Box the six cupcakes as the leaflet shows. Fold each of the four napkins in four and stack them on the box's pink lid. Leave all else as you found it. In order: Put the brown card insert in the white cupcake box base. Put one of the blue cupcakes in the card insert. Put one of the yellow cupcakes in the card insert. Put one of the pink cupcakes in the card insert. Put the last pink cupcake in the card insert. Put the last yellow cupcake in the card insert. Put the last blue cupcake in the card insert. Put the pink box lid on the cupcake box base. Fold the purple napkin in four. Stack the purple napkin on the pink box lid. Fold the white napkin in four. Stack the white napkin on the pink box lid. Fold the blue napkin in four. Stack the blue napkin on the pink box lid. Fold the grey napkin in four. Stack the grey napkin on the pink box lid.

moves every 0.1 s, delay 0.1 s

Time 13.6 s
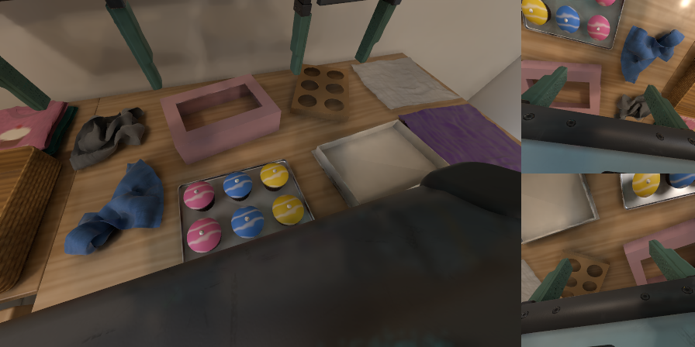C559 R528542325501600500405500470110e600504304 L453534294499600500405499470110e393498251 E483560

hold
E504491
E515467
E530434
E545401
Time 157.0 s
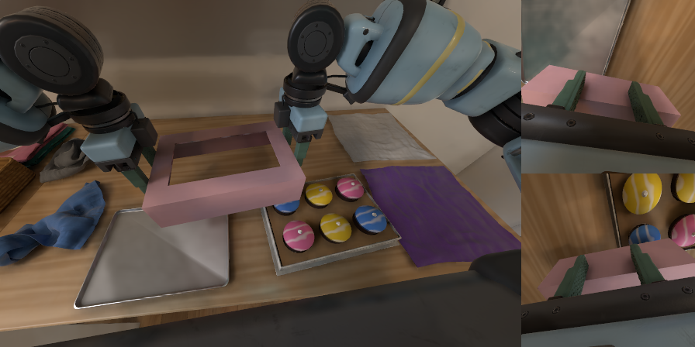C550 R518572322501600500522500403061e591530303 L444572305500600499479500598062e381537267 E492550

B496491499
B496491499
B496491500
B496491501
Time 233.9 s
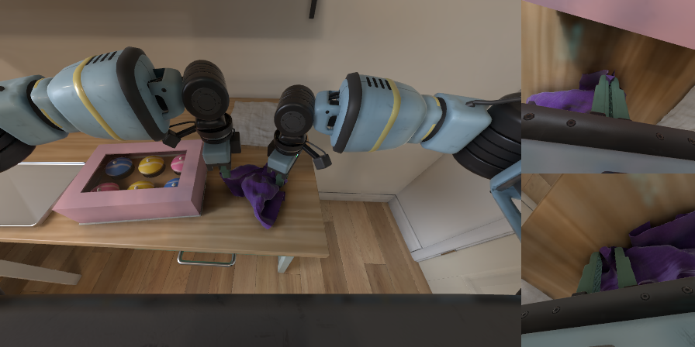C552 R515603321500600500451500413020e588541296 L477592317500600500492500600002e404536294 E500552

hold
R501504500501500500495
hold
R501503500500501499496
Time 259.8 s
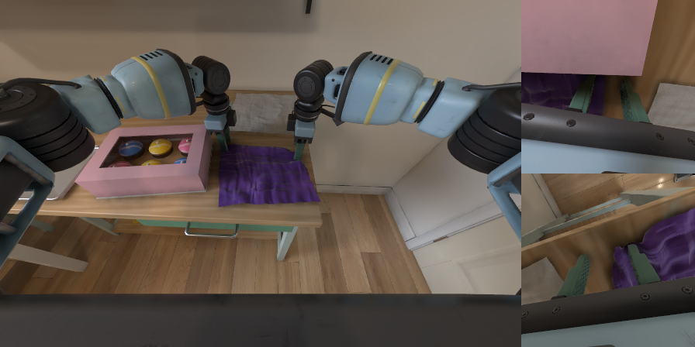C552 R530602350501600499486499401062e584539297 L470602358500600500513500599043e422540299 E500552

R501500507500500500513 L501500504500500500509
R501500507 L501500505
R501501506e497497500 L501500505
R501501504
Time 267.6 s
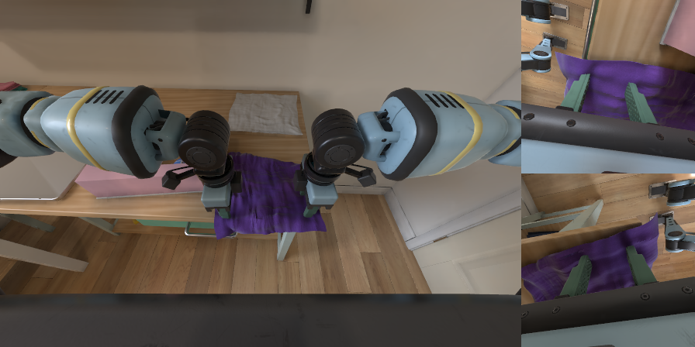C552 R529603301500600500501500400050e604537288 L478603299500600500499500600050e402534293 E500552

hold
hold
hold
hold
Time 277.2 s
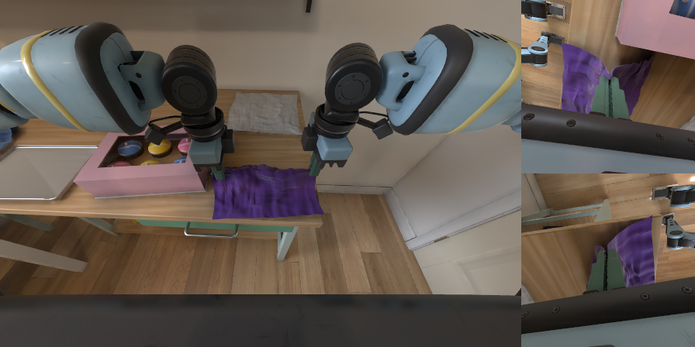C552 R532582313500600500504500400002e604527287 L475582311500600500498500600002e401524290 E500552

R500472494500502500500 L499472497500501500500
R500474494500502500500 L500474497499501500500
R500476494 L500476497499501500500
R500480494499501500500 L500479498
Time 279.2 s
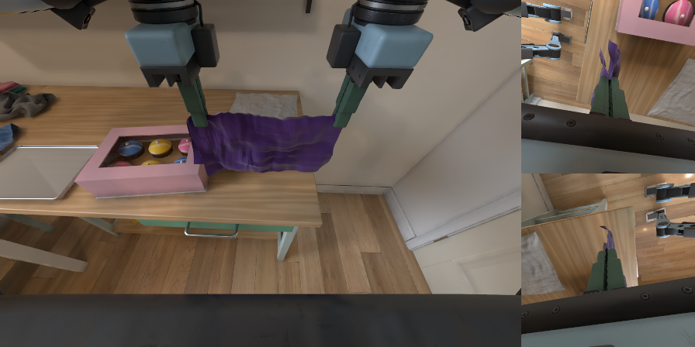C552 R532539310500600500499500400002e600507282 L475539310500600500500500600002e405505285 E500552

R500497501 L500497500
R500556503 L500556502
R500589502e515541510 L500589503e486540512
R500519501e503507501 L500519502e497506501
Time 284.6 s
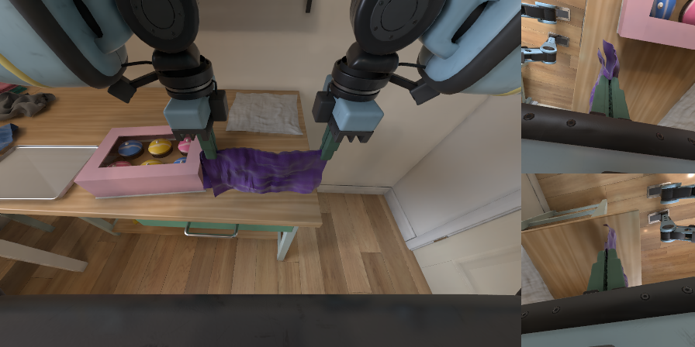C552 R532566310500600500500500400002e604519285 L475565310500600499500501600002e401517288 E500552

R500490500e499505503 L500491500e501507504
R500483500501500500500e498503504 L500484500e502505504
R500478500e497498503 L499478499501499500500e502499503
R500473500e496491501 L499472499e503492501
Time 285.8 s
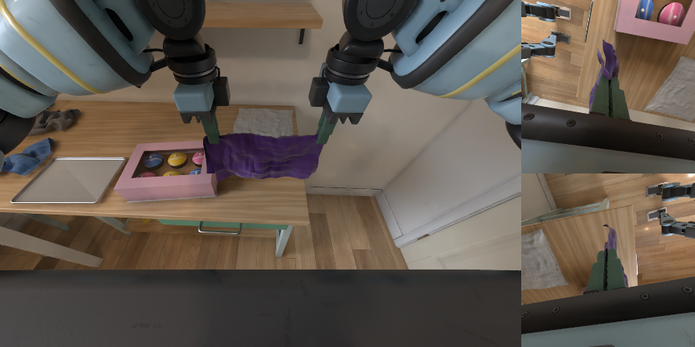C552 R532565322500600502500502400002e600535296 L475565322500600502499498600002e405534299 E500552

R500480500e496483491 L500481499e504483491
R500483500e495485491 L500483500e505486490
R500485500499500500500e493488490 L499485501e506489489
R500490501e492490488 L500489501499500500500e507491487
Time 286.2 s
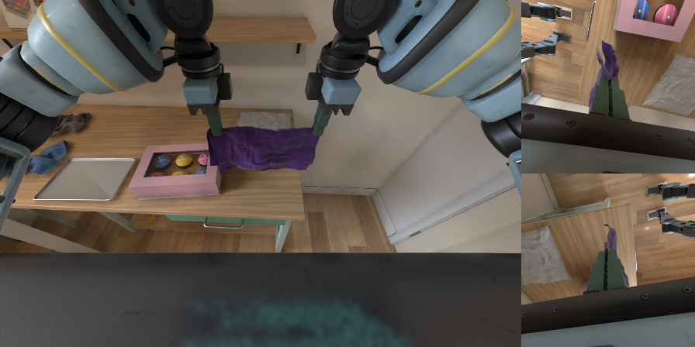C552 R532567332500600502500502400002e598539301 L475567332500600502499498600002e407538304 E500552

R500498501498500500500e493497489 L500498501498500500500e507498489
R500504502e495505496 L500504501498500500500e505506495
Re497508501 L500506501
hold
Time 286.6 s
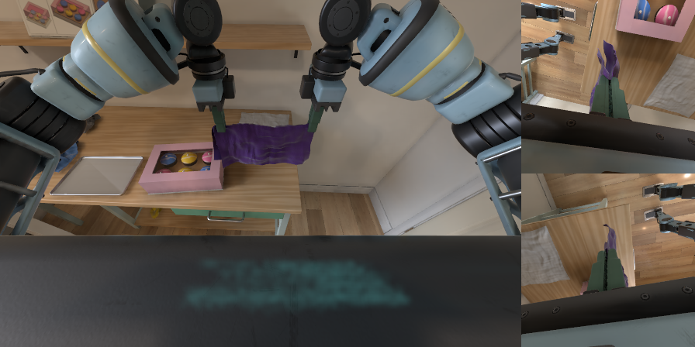C552 R532573339500600499500499400002e596544305 L475573339500600499500501600002e409543308 E500552

R500495499
R500497498500500500500
hold
hold
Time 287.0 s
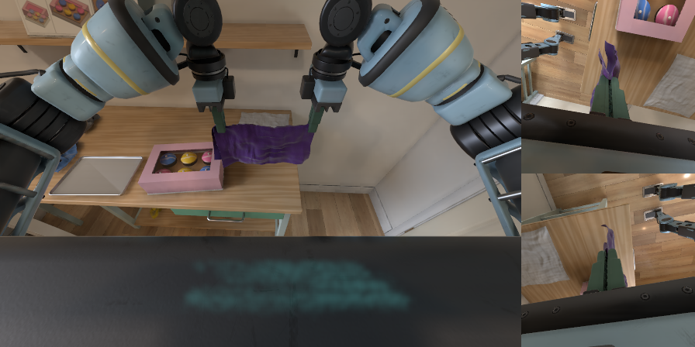C552 R532572339500600499500499400002e596544305 L475572339500600499500501600002e409543308 E500552

hold
hold
hold
hold
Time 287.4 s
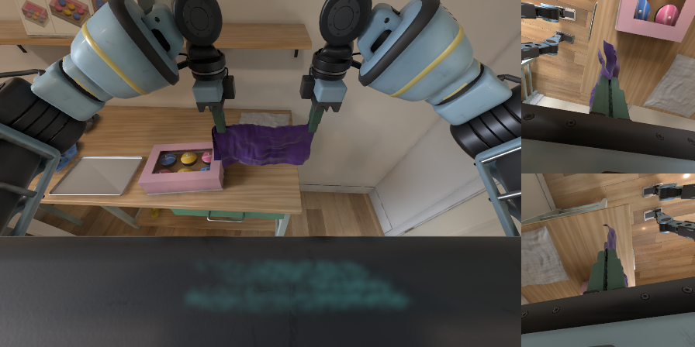C552 R532572339500600499500499400002e596544305 L475572339500600499500501600002e409543308 E500552

hold
hold
hold
hold
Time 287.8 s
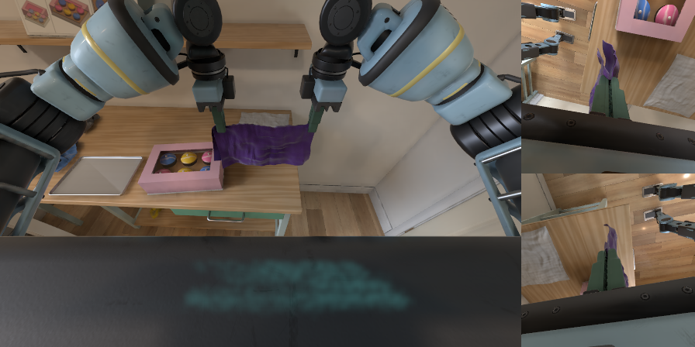C552 R532572338500600499500499400002e596544305 L475572339500600499500501600002e409543308 E500552

R499501501500500502500 L501497500
R498504503500500504500e506498498 L502495501e502491501
R496508505500500508500e511498495 L505491503e504483501
R495511506501500512500e513507494 L508487505e506479500
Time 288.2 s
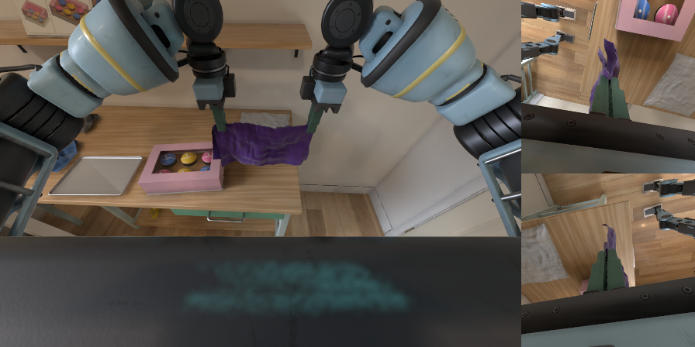C552 R531574339493600499500499400002e598543304 L476570339500600499499501600002e410539308 E500552

R493515508501500515500e513517493 L510484505e509476500
R492517509500500516500 L511484506e511476500
R490516509500500517500 L511483507e512476499
R489516509500500517500e509528492 L511483506e513476498
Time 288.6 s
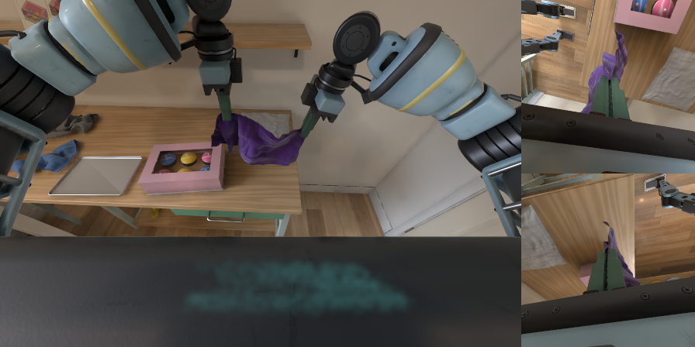C552 R527581343470595499500499400002e603552301 L480563342500600499499501600002e415529308 E500552

R488516508501500517500 L512482506501501500500e514478498
R486517507501501517500 L513483507e516482499
R484515507500501518500 L514483507e518483499
R483515506500500518500 L515484507e520482498
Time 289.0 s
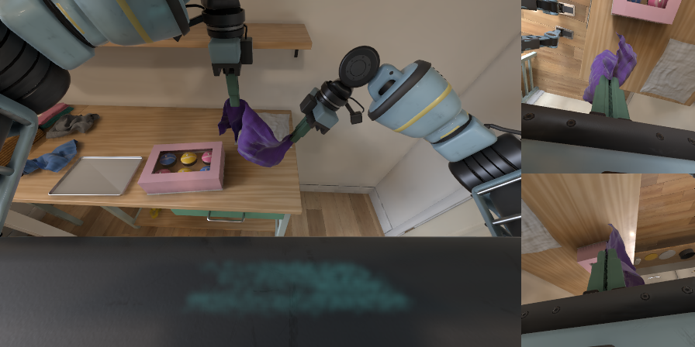C552 R521588346446584500500500400002e606564297 L486556345500600500500500600002e422520307 E500552

R482515505500500517500 L517485506e522485498
R481515505500500517500 L518486506
R481515505500500517500 L519488506
R482515505500500517500 L519489506
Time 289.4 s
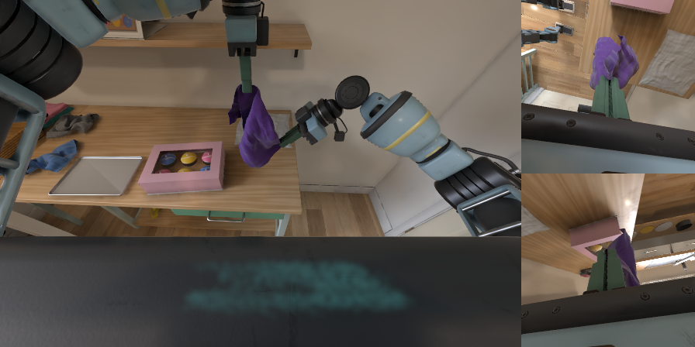C552 R512595348426568500500500400002e604575294 L493550348499600500500500600002e432515307 E500552

R484513505501500515500 L518490506
R486511504501500513500 L515491505
R490508503500501509500 L510494503
R494505501500500506500 L506496502
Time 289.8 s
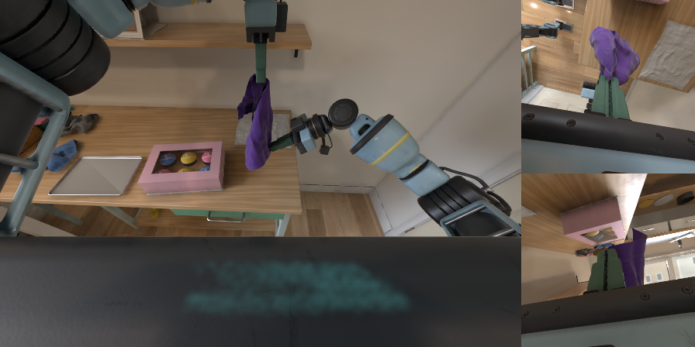C552 R506600350415552500500500400002e601584291 L500546350499600500500500600002e441514306 E500552

hold
hold
hold
hold
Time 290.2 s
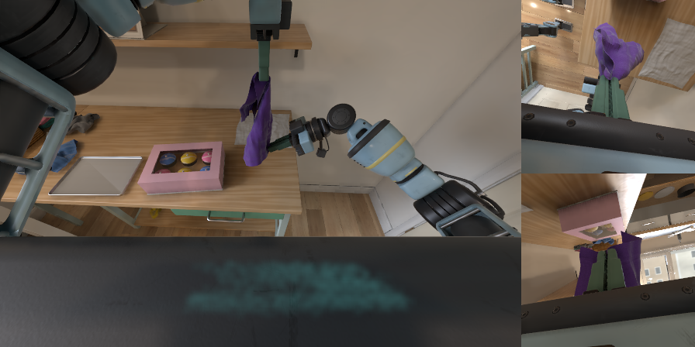C552 R506600350413550500500500400002e601585291 L501545350499600501500499600002e442514306 E500552

hold
hold
hold
hold
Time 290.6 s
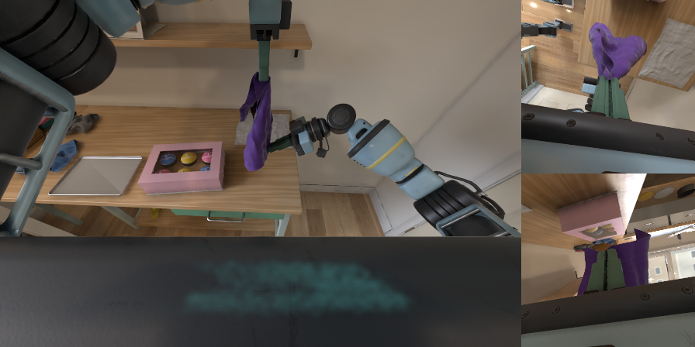C552 R506600350413550500500500400002e601585291 L501545350499600501500499600002e442514306 E500552

hold
hold
hold
hold
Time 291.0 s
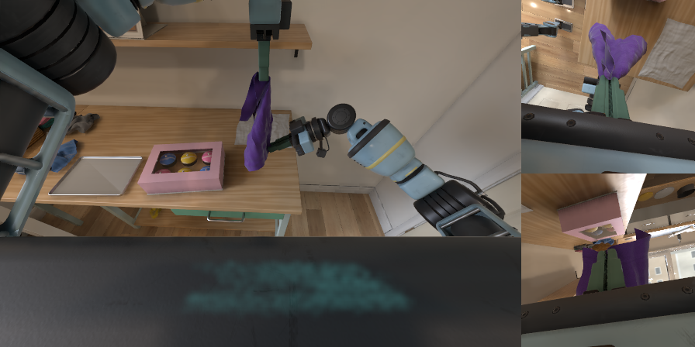C552 R506600350413550500500500400002e601585291 L501545350499600501500499600002e442514306 E500552

hold
hold
hold
hold
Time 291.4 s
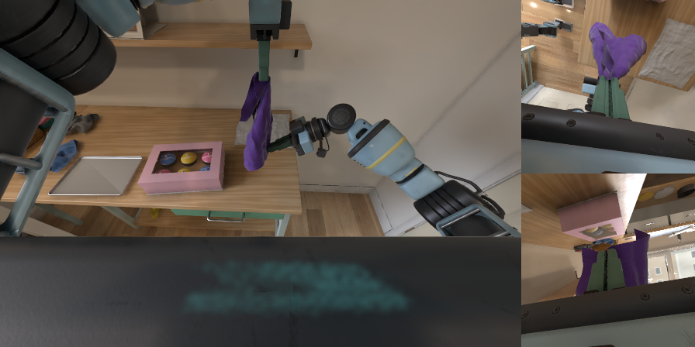C552 R506600350413550500500500400002e601585291 L501545350499600501500499600002e442514306 E500552

hold
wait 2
R497502500500500500523
R495503500
hold
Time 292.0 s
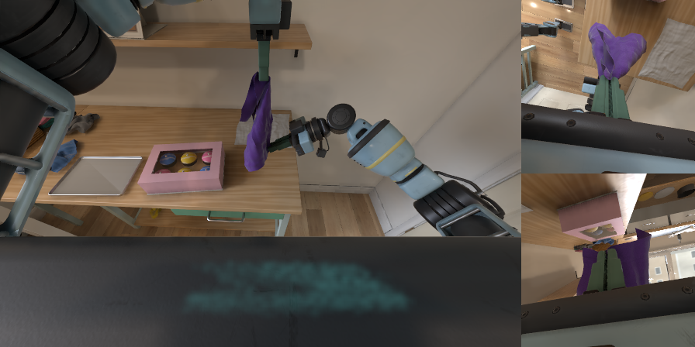C552 R505601350413550500500500400011e600586291 L501545350499600501500499600002e442514306 E500552

hold
hold
hold
L500500500499500500500
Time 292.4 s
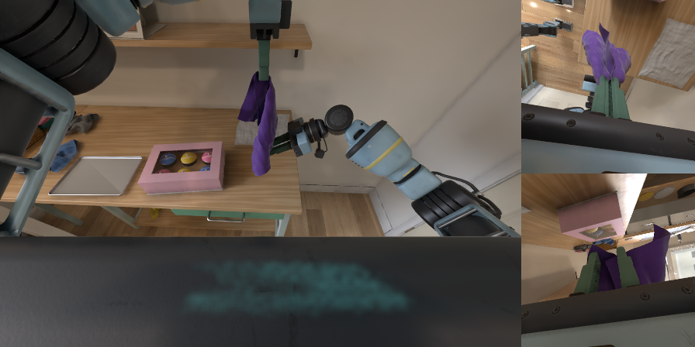C552 R505601350413550500500500400025e600586291 L501545350500600501500499600002e442513306 E500552

hold
hold
hold
hold
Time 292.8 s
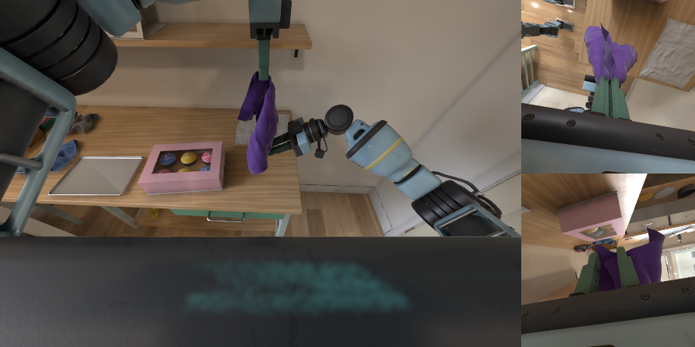C552 R505601350413550500500500400025e600586291 L501545350500600500500500600002e443514306 E500552

hold
hold
hold
hold
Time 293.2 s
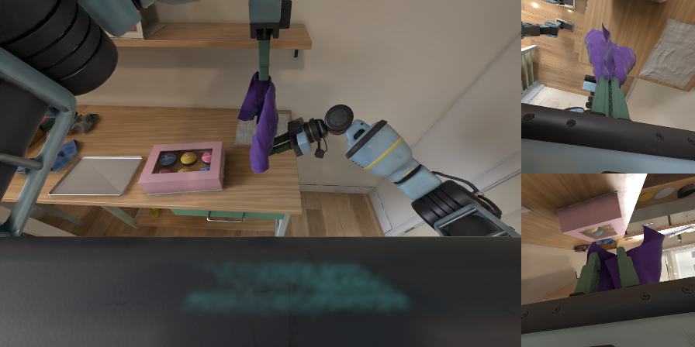C552 R505601350413550500500500400025e600586291 L501545350500600500500500600002e443514306 E500552

hold
hold
R501500500500500500535 L500500500500499500500
R502499500 L500500500500497500500
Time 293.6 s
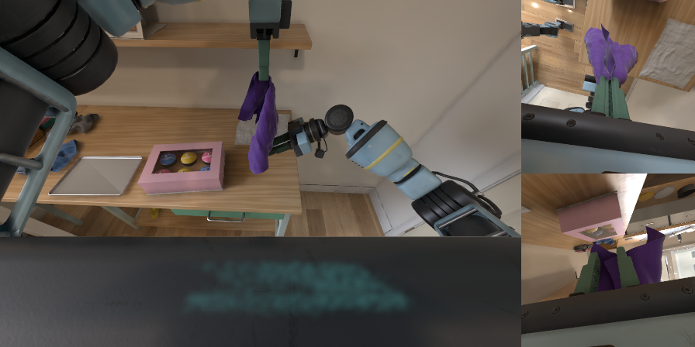C552 R505601350413550500500500400026e600586291 L501545350500600500500500600002e443514306 E500552

R504498500500501500500 L501500500500493500500
R505498500 L501501500500490499500
R507498500 L500501500500489500500
R507497500 L499500500500488500500
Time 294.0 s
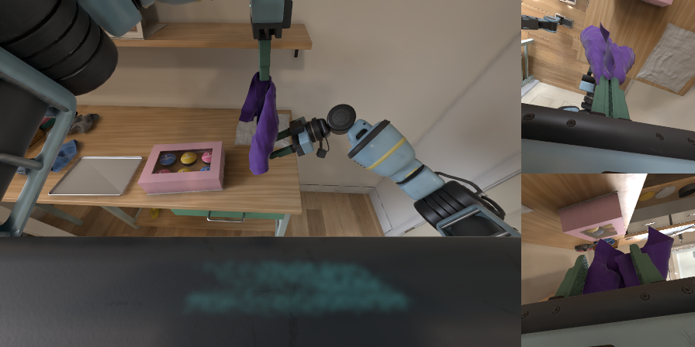C552 R506600350413550501499500400060e602585290 L501546350500600500489500599002e442514306 E500552

R507497500500501500500 L500499500500487500500
R508497499 L500500501500486500500e500496498
R508498499 L500500501500486500500
R507497500 L500499500500487500500
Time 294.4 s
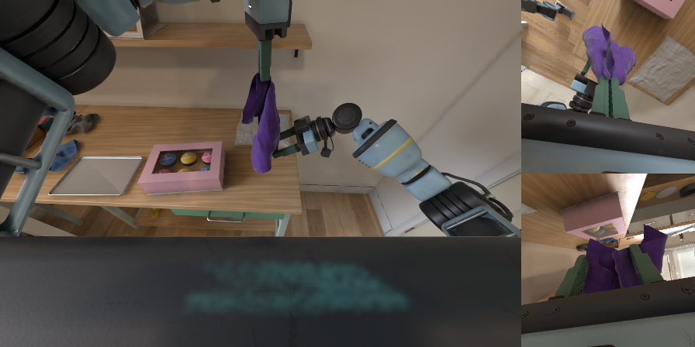C552 R510599350413550502498500400060e604585289 L501546351500600500469500595002e442513305 E500552

R507498499499501500500 L500500500500487500500
R507498498 L500500501500487500500
R506498498500501500500 L500500501500487500500
R506499498 L500500500500487500500
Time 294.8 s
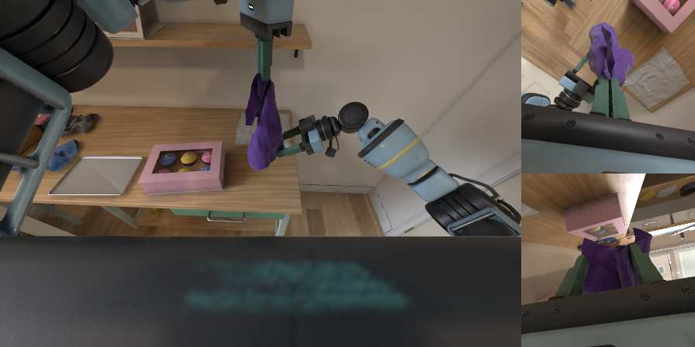C552 R513598349413550502497500400060e606584287 L501546351500600500451500587002e442513305 E500552

R505499497501502501500 L500500500500487500500
R504499496501505501500 L500500501499486500500
R504500497500507501500 L500500501499486500500
R504500497500507502500 L500500500500487501500
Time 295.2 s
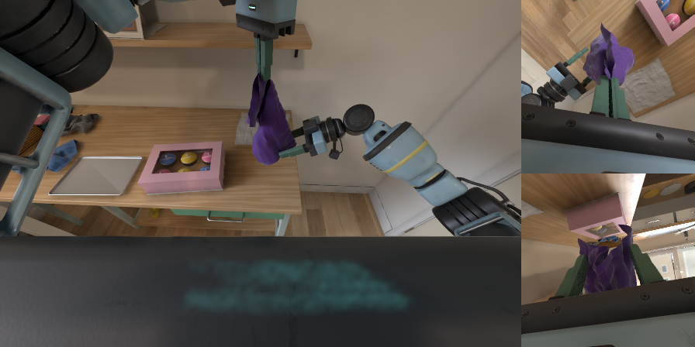C552 R515598348413549507492501400060e610585284 L501546351501600500434500575002e443513305 E500552

R503501496501507503500 L500500500500487501500e500496498
R502501495501508503500 L501500500500487500500
R503501495501508502500e512499489 L500500500500487500500
R502500495501508502500 L500499500500487500500
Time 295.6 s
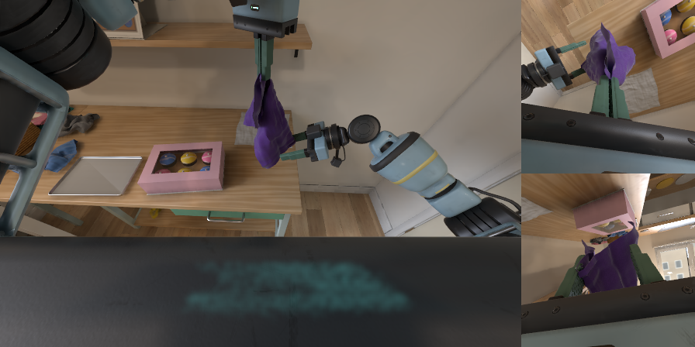C552 R516598346413546518480501402060e615586279 L501546351500600500420500560002e443511305 E500552

R502501494501508502500 L500500501500487500500
R502502493501507502500 L500501501500487500500
R502501494501507502500 L500500500500487500500
R502502494501508503500 L500499500500487500500
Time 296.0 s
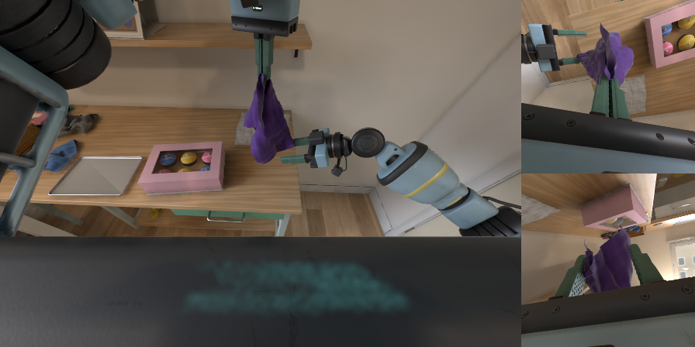C552 R517598344414543529469502405060e619586274 L501546351500600500410500543002e443511305 E500552

R501502494501508503500 L500500501500486500500
R502502494501508502500 L500500501500486500500
R502501494501508502500 L500500500499487500500
R502501494501507502500 L500500500499487500500
